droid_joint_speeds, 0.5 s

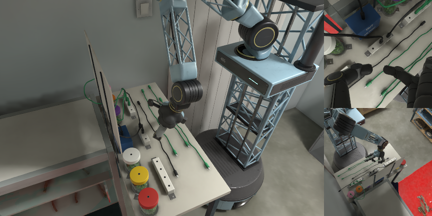R joints 21 50 49 125 94 -58 48, 599 77 955, 19 -35 -92, -74 -66 10, 25, tips 0 -25 158, 30 123 159, 0 23 160, -30 125 157. Torso joints 625. Camera 910 665 1678, -36 -65 -67, -88 47 1

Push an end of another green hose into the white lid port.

[0.25, 0.16, 0.17, -0.11, 0.52, 0.25, 0.32, 0.84, 0.000, 0.000, 0.000, 0.000, 0.000, 0.000, 0.000, 0.000, 0.000, 0.000, 0.000, 0.000, -0.001]
